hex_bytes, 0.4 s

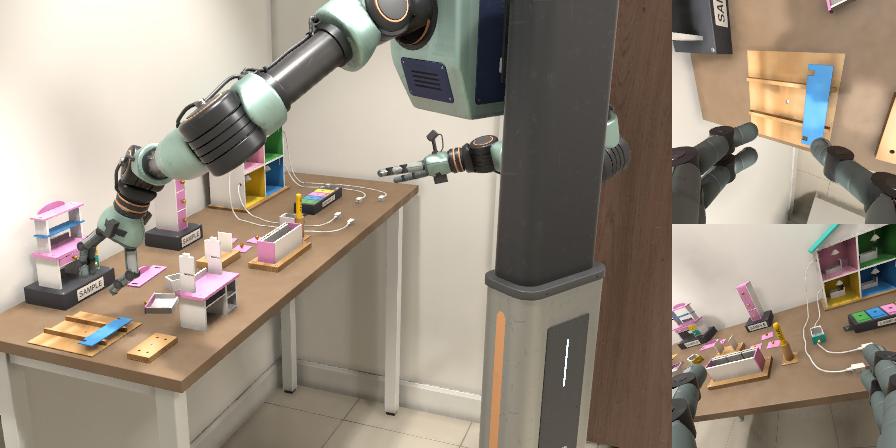R 132 506 1922, -94 26 23, 31 28 91, 126, tips 0 -75 146, 12 74 147, -12 74 147. L -435 560 1391, -43 90 7, 83 42 -37, 44, tips 0 31 146, 12 -30 147, -12 -30 147. Base. Camera 682, 0 31 95, 100 1 0

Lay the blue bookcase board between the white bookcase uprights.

80080080080080080000080080080080080080080080080082E89A9A046C8D280EA6E800800800800800800800800800800800800
